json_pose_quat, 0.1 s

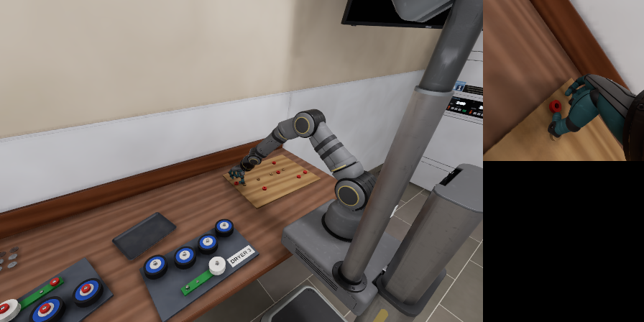R 592 91 849, 0 0 -100, 98 18 -1, 26, tips 13 13 91, 13 66 91, 5 37 62. Base. Camera -183 633 1540, 69 -51 -51, -58 -81 3
{"arm": {"position": [0.592, 0.091, 0.849], "rotation": [0.001, -0.638, -0.770, 0.003], "gripper": 0.026, "thumb": [0.013, 0.013, 0.091], "index": [0.013, 0.066, 0.091], "middle": [0.005, 0.037, 0.062]}, "base": [0.000, 0.000, 0.000]}

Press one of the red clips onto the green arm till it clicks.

{"arm": {"position": [0.593, 0.091, 0.841], "rotation": [0.000, -0.639, -0.769, 0.002], "thumb": [0.013, 0.012, 0.091], "index": [0.014, 0.065, 0.091]}}
